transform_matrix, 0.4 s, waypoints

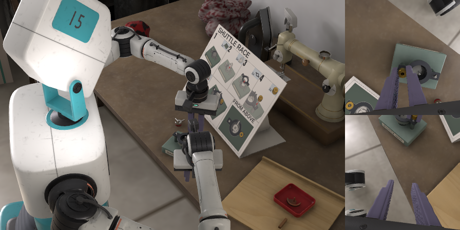R 404 10 111, 11 42 -90, 97 -26 0, 37. L 465 203 87, 0 0 -100, -88 47 0, 16. Camera 71 -966 1189, 20 75 -63, 97 -26 0
right matrix: 0.233 0.966 0.110 0.404 0.871 -0.257 0.420 0.010 0.434 -0.002 -0.901 0.111; gripper: 0.037
left matrix: -0.473 -0.881 0.004 0.465 -0.881 0.473 0.001 0.203 -0.003 -0.003 -1.000 0.087; gripper: 0.016

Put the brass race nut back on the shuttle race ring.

right matrix: 0.232 0.966 0.110 0.405 0.871 -0.257 0.420 0.010 0.434 -0.002 -0.901 0.111
left matrix: -0.473 -0.881 0.005 0.465 -0.881 0.473 0.001 0.203 -0.003 -0.004 -1.000 0.083; gripper: 0.000
